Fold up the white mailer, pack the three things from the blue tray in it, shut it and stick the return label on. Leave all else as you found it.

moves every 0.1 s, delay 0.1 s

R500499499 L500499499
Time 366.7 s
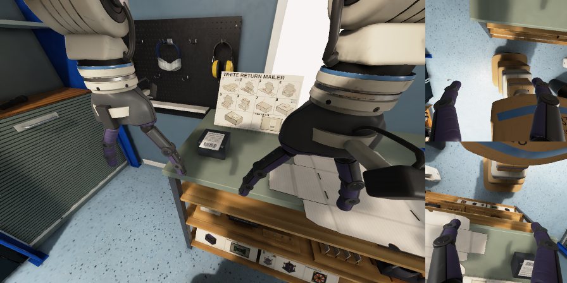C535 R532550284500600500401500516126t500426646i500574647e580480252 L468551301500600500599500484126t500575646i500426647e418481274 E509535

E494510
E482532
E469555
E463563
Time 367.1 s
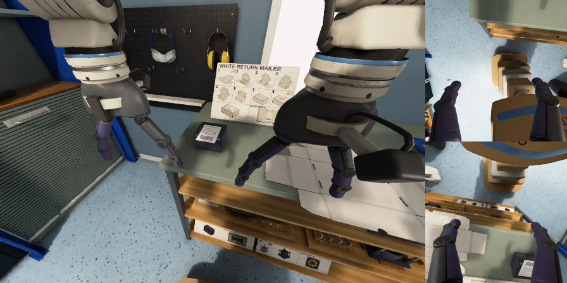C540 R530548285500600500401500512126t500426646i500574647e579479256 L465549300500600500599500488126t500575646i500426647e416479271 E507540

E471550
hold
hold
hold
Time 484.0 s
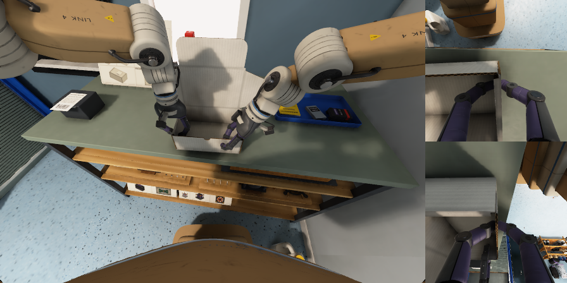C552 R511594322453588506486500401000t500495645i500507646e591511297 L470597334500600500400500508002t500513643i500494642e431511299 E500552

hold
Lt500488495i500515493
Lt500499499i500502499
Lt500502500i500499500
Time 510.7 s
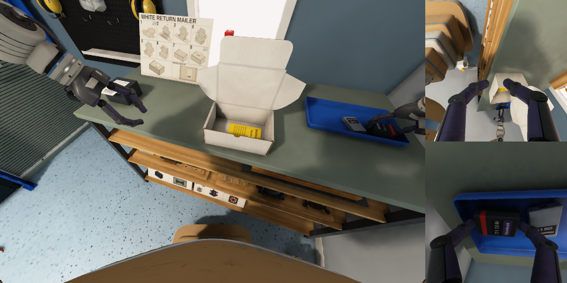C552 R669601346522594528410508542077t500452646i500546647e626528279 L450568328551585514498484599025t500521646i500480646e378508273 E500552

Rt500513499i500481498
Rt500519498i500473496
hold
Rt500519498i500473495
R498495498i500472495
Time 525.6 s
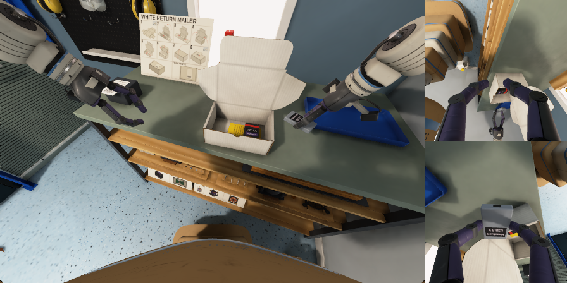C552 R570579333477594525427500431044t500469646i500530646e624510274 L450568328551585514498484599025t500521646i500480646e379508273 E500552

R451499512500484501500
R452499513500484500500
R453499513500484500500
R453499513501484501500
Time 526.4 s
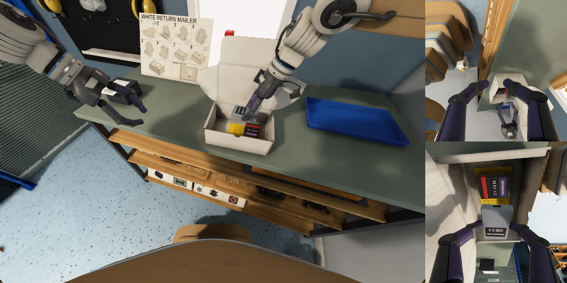C552 R528579344468594510468499405044t500469646i500530646e591507295 L450568328551585514498484599025t500521646i500480646e379508273 E500552

R483498504501494500500
hold
hold
hold
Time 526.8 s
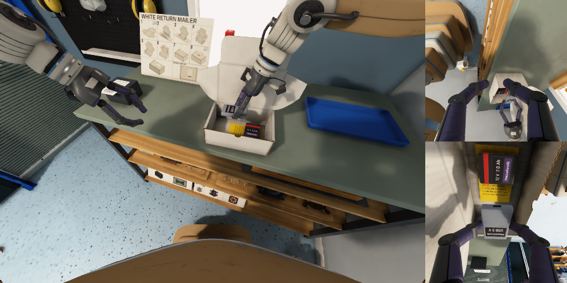C552 R522579346467594508475500403044t500469646i500530646e581508298 L450568328551585514498484599025t500521646i500480646e379508273 E500552

R500499499
hold
R501505498
R502516498
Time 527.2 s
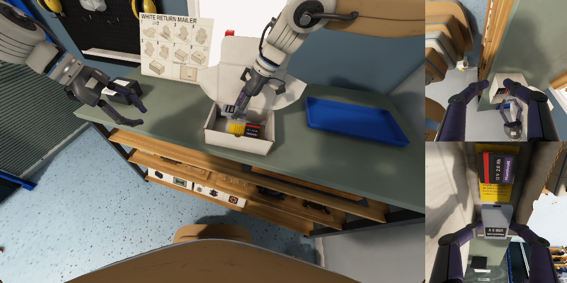C552 R521579346467594508475500403044t500469646i500530646e581508298 L450568328551585514498484599025t500521646i500480646e379508273 E500552

R502527499
R501534500
R501536499
R501531498
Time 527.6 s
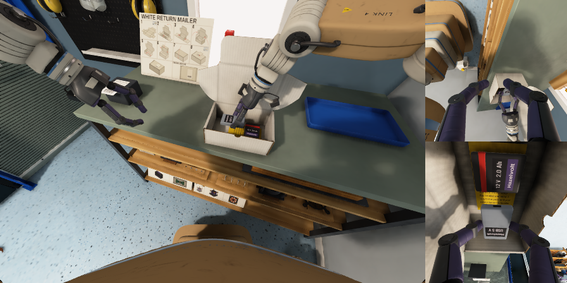C552 R521593346467594508475499403044t500469646i500530646e582514300 L450568328551585514498484599025t500521646i500480646e379508273 E500552

R501524498
R501517499
R501510499
R501503498
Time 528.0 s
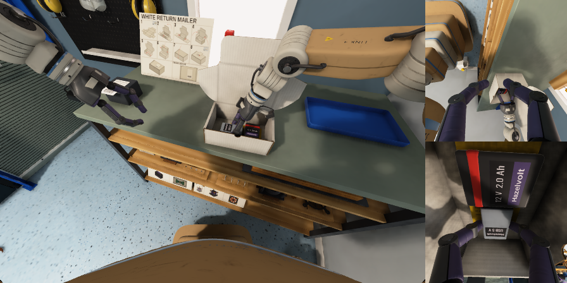C552 R521603346467594508475500403044t500469646i500530646e583521302 L450568328551585514498484599025t500521646i500480646e379508272 E500552

hold
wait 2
R501499499
R502499499
R503500499
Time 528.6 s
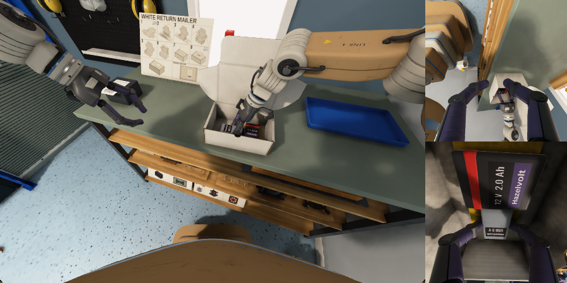C552 R521604346467594508475500403044t500469646i500530646e583522302 L450568328551585514498484599025t500521646i500480646e379508272 E500552

R503499499
R502499499500501500500
hold
hold
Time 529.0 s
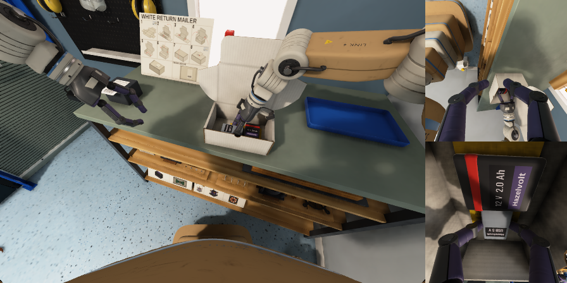C552 R522604347467594508474500403044t500469646i500530646e583522302 L450568328551585514498484599025t500521646i500480646e379508273 E500552

Rt500513497i500482495
Rt500504499i500495499
Rt500499500i500501500
Rt500496500i500503500
Rt500496500i500504500
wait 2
Ri500502500
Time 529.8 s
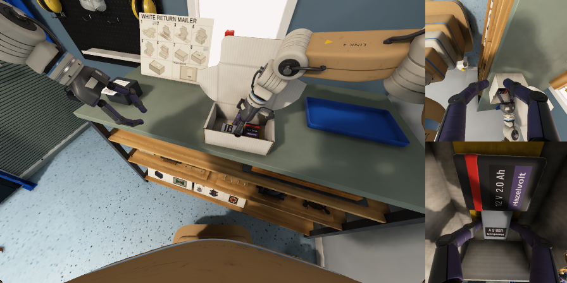C552 R522604347467594509474500403053t500464646i500534646e583522302 L450568328551585514498484599025t500521646i500480646e379508273 E500552

Ri500502500
R501498498
R501494498i500502500
R501481499
R501467499
R501458498
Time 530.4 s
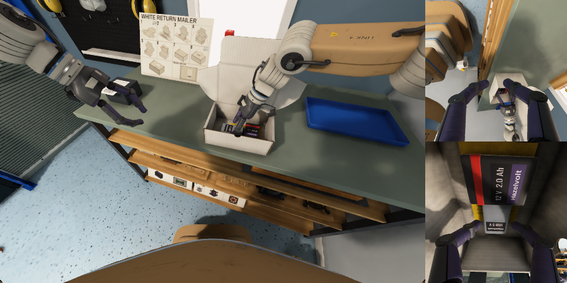C552 R522598346467594509474500403055t500464646i500536646e584520302 L450568328551585514498484599025t500521646i500480646e379508272 E500552

R505455496e499474491
R515459490501500501500e516475487
R526467483503501502500
R535475477504501503500
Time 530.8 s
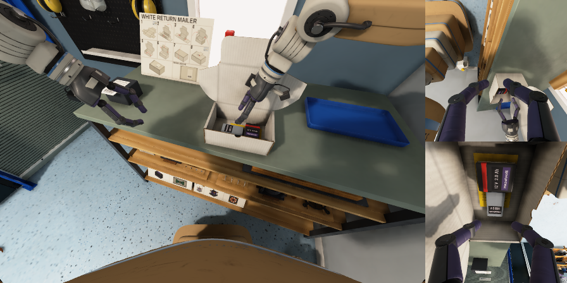C552 R526581344466593511474501404055t500464646i500536646e587509297 L450569328552584514498484599025t500521646i500480646e379508273 E500552

R539482474504501503500
R540486473504501503500
R541487472504502503500
R540488472504502503500
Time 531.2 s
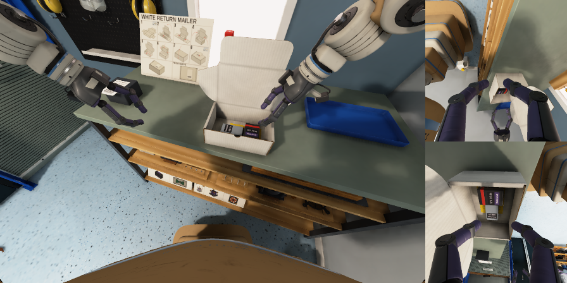C552 R542573333462591519471507405055t500464646i500536646e609507287 L450569328552585514498484599025t500521646i500480646e379508273 E500552

R540490471504501503500
R540491470504501503500
R539492470504502503500e535516457
R533493474504502503500e527515460
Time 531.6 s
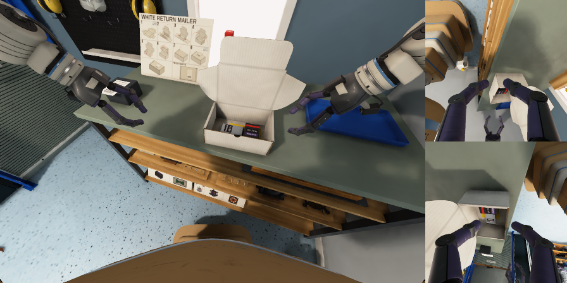C552 R560568322458587527468513406055t500464646i500536646e628512270 L450569328552585514498484599025t500521646i500480646e379508273 E500552

R525494480503501502500
R514496488
hold
hold
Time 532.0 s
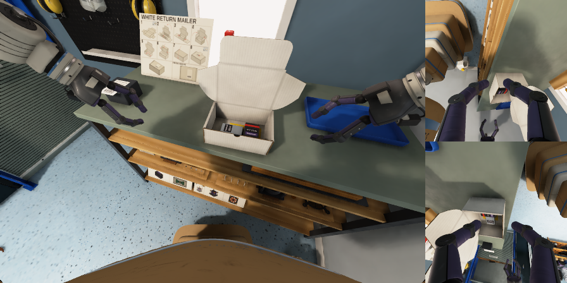C552 R568566315456584531466516407055t500464646i500536646e637518256 L450568328551585514498484599025t500521646i500480646e378508273 E500552

hold
R500499499
hold
R500496499 L500496499
R500490499e500501507 L500490499e499503506
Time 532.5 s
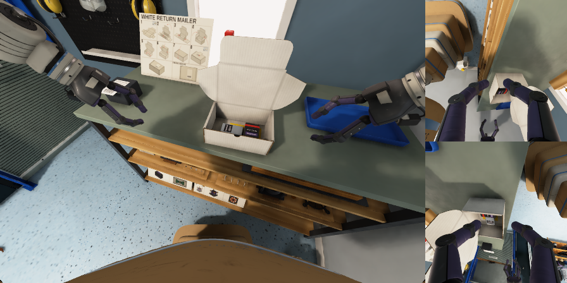C552 R569566315456585530466516407055t500464646i500536646e637517256 L450568328551585514498484599025t500521646i500480646e379508273 E500552

R500482498e500498511 L500482498e498501509
R500476499e499491511 L499476499e500495508
R499474499e497488510 L499474499e502491508
R499476499e497487509 L500476499e502490507
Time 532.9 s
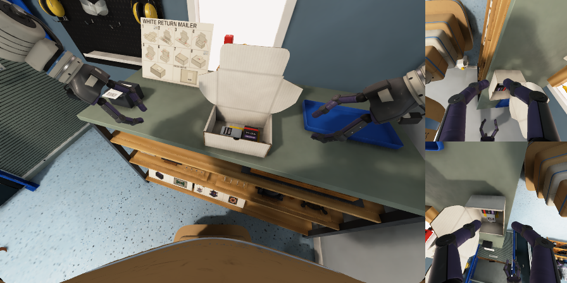C552 R569565316456585530466516407055t500464646i500536646e637522260 L450567329551585514498484599025t500521646i500480646e378514276 E500552

R500478499e498487507 L501479499e502488506
R500479499e498486506 L500479499e502488505
R499480499e498487506 L500479498e502489505
R499482499e498489507 L500482498e502491505
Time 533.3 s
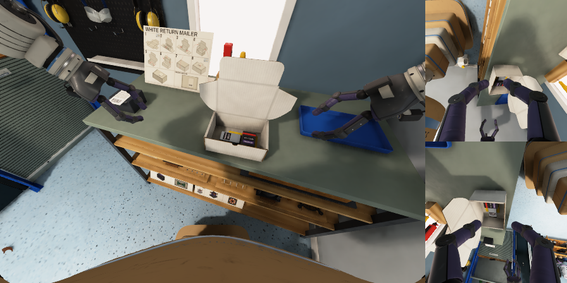C552 R569565317456585530466515407055t500464646i500536646e636525263 L450566330551585514498484599025t500521646i500480646e378517279 E500552

R500482498e498488506 L500483499e503492506
R500485498e499486503 L500485499e503494507
R500493499e500491501 Le502500506
hold
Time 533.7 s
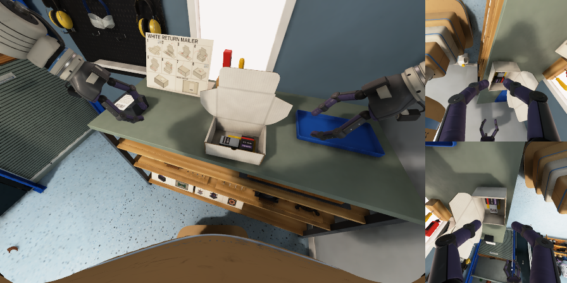C552 R569566317456585530466515407055t500464646i500536646e636528265 L450568330551585514498484599025t500521646i500480646e379522281 E500552

hold
hold
hold
R499498498
B502508493
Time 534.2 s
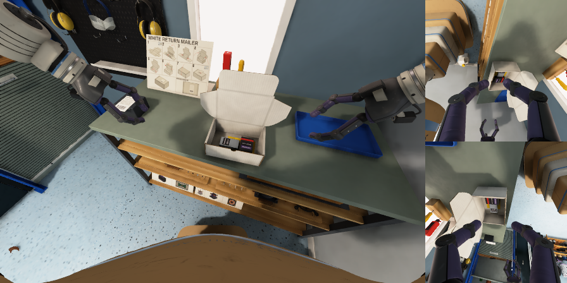C552 R569567317456585530466515407055t500464646i500536646e636528265 L450569330551585514498484599025t500521646i500480646e379524282 E500552

B505521479
B509535465
L494500500 B512545455
B514552449
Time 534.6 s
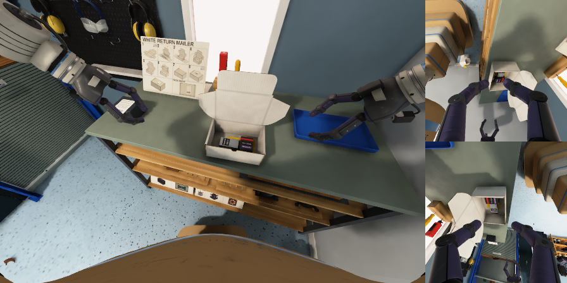C552 R568567318456585530466515407055t500464646i500536646e634528266 L449568330551585514499484599025t500521646i500480646e377524282 E500552

B513550450
B512546454
B509535466
B505522479
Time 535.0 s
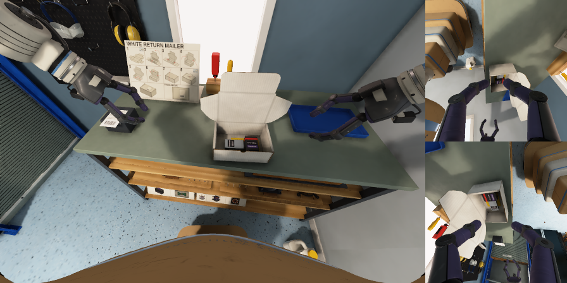C552 R569567317457585530466516407055t500464646i500536646e637528265 L450569330552584514498484599025t500521646i500480646e380524282 E500552

hold
hold
hold
hold
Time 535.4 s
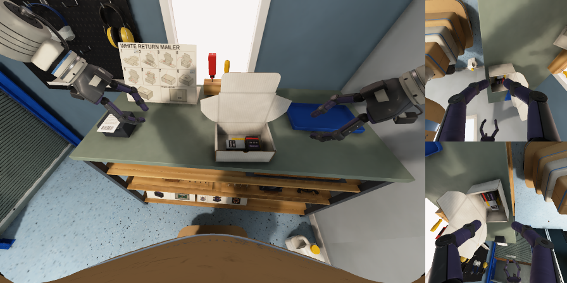C552 R569567317456585530466516407055t500464646i500536646e637528264 L450568330551585514499484599025t500521646i500480646e380524282 E500552

hold
hold
hold
hold
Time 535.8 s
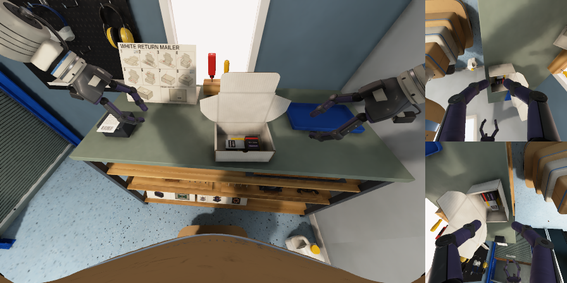C552 R569567317456585530466515407055t500464646i500536646e636528265 L450569330551585514498484599025t500521646i500480646e379524282 E500552

R501498512503498507500t500510500i500490500e503504494 L511498507501499494500e501501501
R502498527505497513500t500512500i500488500e506509489 L521497517503498488500e501506503
R504498534507497516500t500512500i500488500 L527497522503498485500e502513506
R505498536508496517500t500503500i500496500 L529497523503498484500e504519509
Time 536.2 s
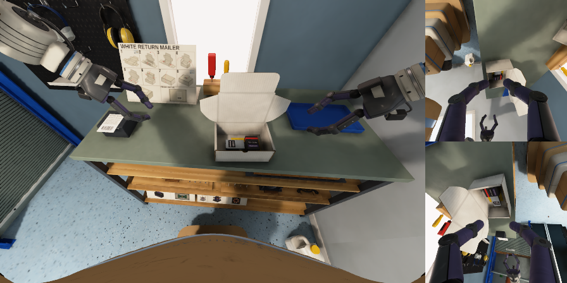C552 R569566323448579532467515407041t500472646i500530646e638529263 L454568334558580516496483598025t500521646i500480646e379525283 E500552

R505498535508496517500t500511497i500484496 L529496523504497483500e504524509
R504498535508497517500t500503499i500496499 L529497523504497483500
R504498536508497518500t500512496i500483495 L530497524504497482500
R504498536508497518500t500496502i500504502 L529497524504497482500
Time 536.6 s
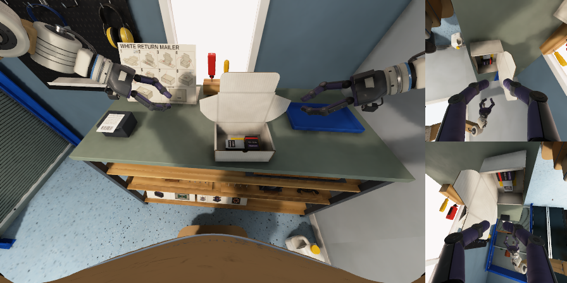C552 R570565339428560535469517407019t500482644i500517644e638535262 L468567345574563522488480597025t500521646i500480646e382533286 E500552

R504498536508497518500 L529497524504497482500
R503499535508497517500 L529496524504496483500
R500499535508497517500 L530497524504496483500
R496499534507497516500 L531497523505497482500
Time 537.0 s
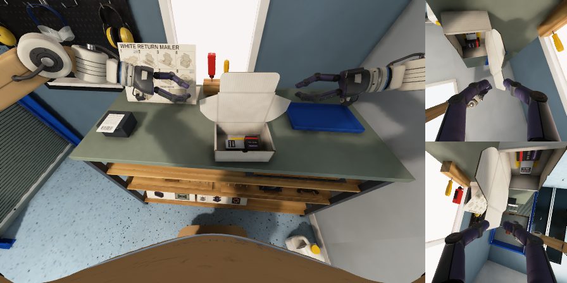C552 R571564355413536535469518407024t500479646i500519646e634541270 L481565355587542527480480596025t500521646i500480646e387543291 E500552

R483499522505499511500 L531498520504497484500
R470499509503500505500 L532498516503497487500
R465497501 L533497508502498492500
R469497499500501501500 L532498501
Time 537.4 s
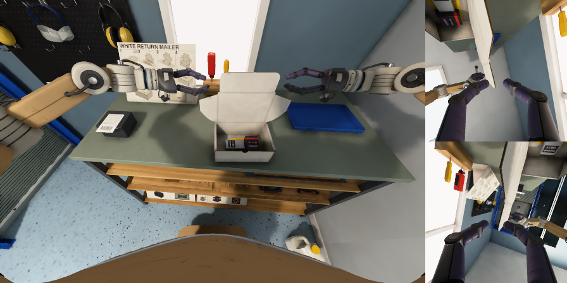C552 R564564365408518534470520407026t500478646i500521646e626547279 L495564365593520532472480594025t500521646i500480646e397553295 E500552

R481498499 L530499499
L526499499
L516499498
R499498498
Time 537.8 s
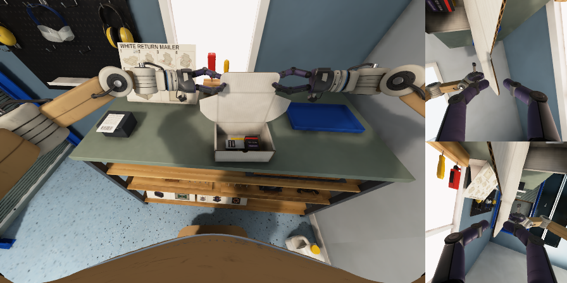C552 R556564366408517535469519407026t500478646i500521646e625549281 L509564366593518533471480594025t500521646i500480646e407555299 E500552

hold
hold
hold
hold
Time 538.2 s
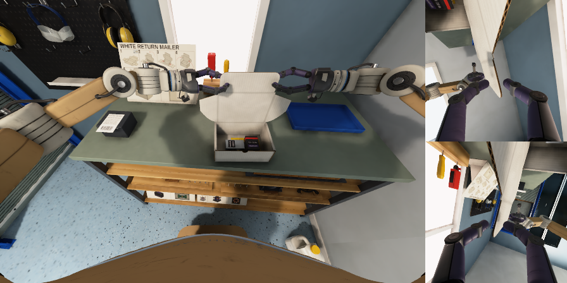C552 R556564366408517535469520407026t500478646i500521646e625549280 L510564366593518533471480593025t500521646i500480646e407555299 E500552

R498499498 L499498499
R497498498 L498498499
hold
hold
hold
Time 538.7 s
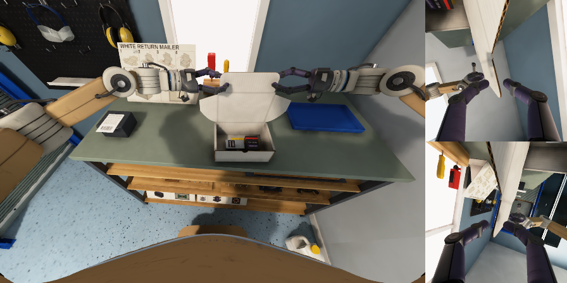C552 R556564365408517535469519407026t500478646i500521646e625549280 L510564366593518533471480594025t500521646i500480646e407555299 E500552

Rt500505500i500496501 Lt500496500i500505500
hold
Rt500506500i500495500 Lt500496500i500505500
Rt500506500i500494500 Lt500496500i500505500
Rt500505500i500494500 Lt500496500i500505500
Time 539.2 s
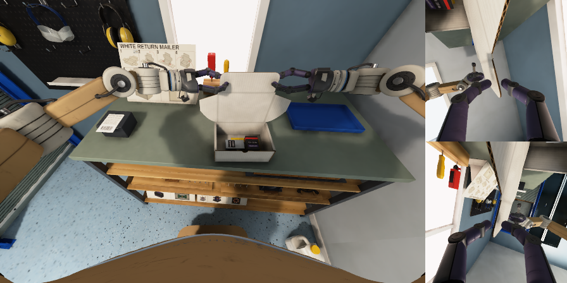C552 R556564365408517535469520407016t500484646i500517647e625549280 L510564366593518533471480594016t500517646i500484647e407555299 E500552

Rt500505500i500494500 Lt500496500i500505500
Rt500505500i500494500 Lt500496500i500505500
Rt500505500i500494500 Lt500496500i500505500
Rt500505500i500494500 Lt500496500i500505500
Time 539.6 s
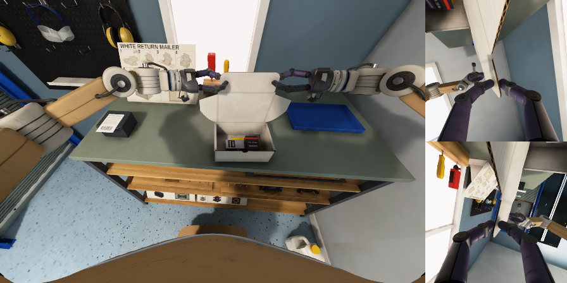C552 R556564365408517535469520407003t500490646i500510647e625549280 L510564366593518533471480594005t500512646i500490647e407555299 E500552

Rt500505497i500492496 Lt500496500i500505500
Rt500515492i500477487 Lt500496498i500507497
Rt500524485i500466476 Lt500486493i500522488
Rt500526484i500464474 Lt500477486i500534477
Rt500526484i500464475 Lt500475484i500536474
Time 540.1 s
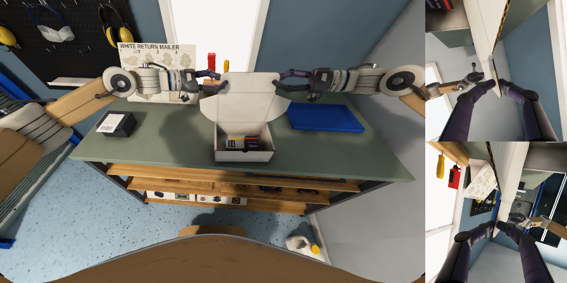C552 R556564365408517535469519407000t500492646i500507646e625549280 L510564366593518533471480594000t500509646i500493647e408555299 E500552

R499498498503500499500 L498498498502500500500t500475485i500536475
R499498497506499498500 L497499497506501502500
R499499495510498496500 L497499496511501503500
R499499495514498495500 L497499495514502504500
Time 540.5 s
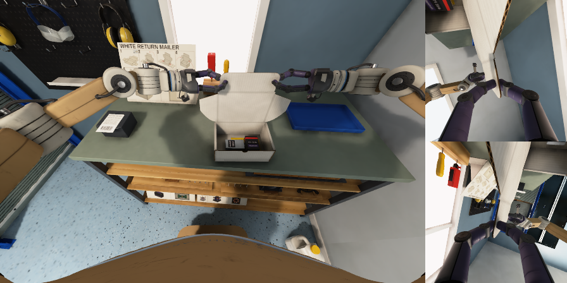C552 R555564365408517534470524407000t500493645i500507646e625549280 L510564365593518532472476593000t500508645i500494646e407555299 E500552

R499499494516497494500 L497499495516502506500
R498499494516497494500 L497499495517502506500
R498500494517497494500 L496500494517502506500
R499501493517498494500 L497501492517503506500
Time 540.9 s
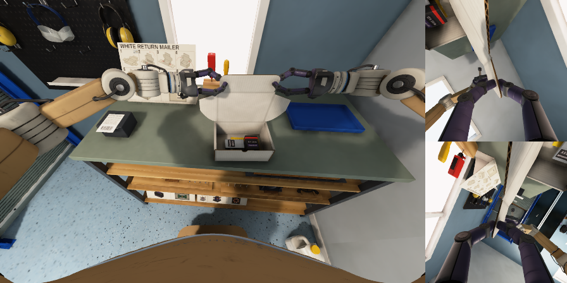C552 R555564363407517534477546414000t500493645i500507646e626549279 L510564364593517533478454586000t500508645i500494646e405554299 E500552

R500501492517498494500 L498501492517503506500
R500502492517497493500 L498502492517503506500
R500502492517497493500 L498502492517502506500
R500503492516498494500 L498503492517502506500
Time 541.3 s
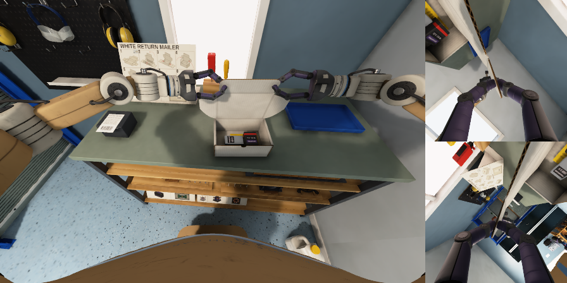C552 R555565361407517533486568428000t500493645i500507646e628549277 L509566361593517533487433573000t500508645i500494646e403554298 E500552

R500504492517498494500 L498504492517503506500
R500505493517497494500 L498505493516503506500e498497500
R500507494517497493500 L498507494517503506500e498497500
R500508495516498493500 L498508495517503506500
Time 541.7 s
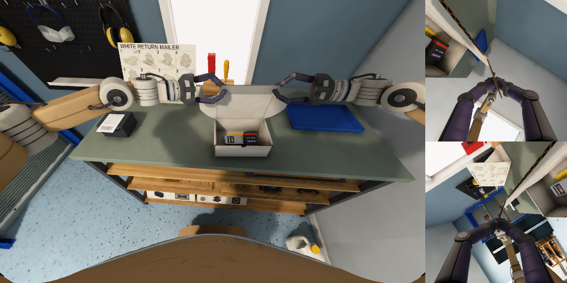C552 R555567358407516534496584446000t500493645i500507646e630549274 L509567358593517533496416554000t500508645i500494646e401553298 E500552

R500508495516498493500 L498508495517503506500
R500508495516497494500 L498508494516503506500
R500509496516497494500 L498509495516502506500
R500509497516498493500 L498509496516502507500
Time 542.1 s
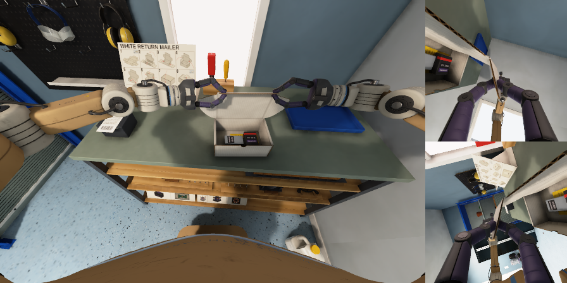C552 R555570356407517533506595469000t500494645i500507646e631549273 L509571356593517533506405531000t500507644i500494646e400553297 E500552

R500509498516498493500 L498509497516503507500
R500509499516498494500 L498509498516503506500
R500509499516498494500t500523486i500463474 L498509499516503506500
R500509499516498493500 L498509498516503506500i500536474
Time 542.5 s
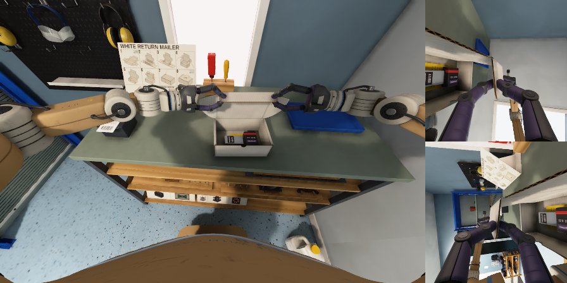C552 R555574355407517534515599493000t500495644i500507646e631550273 L509574356593517533516401506000t500507644i500494646e400554297 E500552

R500508500517497493500 L498509499517503506500
R500508502517497493500 L498509501517503506500
R500508503516498494500 L498509502516502506500
R500508503516498494500 L498508502516502506500t500478488i500537473
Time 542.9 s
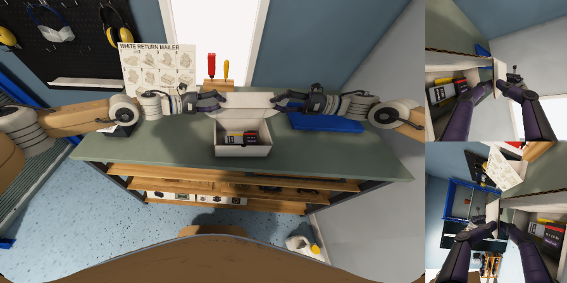C552 R555578356407517533524595519000t500495644i500508647e630550274 L509578356593517533524405480000t500506644i500494646e401554297 E500552

R500507503515498494500 L498508502515503506500
R500505503512498495500 L498506502512502505500
R501501501504500498500t500522487i500462472 L498503500504500502500
R501496498493502502500 L498498497492498498500
